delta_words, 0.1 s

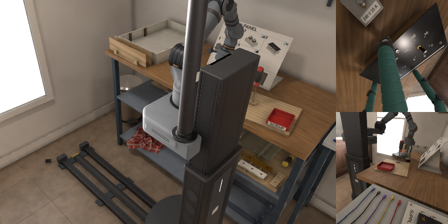R 300 854 1412, -18 98 -4, 17 -1 -99, 126. Base. Camera 1745, 3 60 80, 100 -5 0

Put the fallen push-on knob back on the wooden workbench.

R left 1 tipaway 0 open 2 B500500500
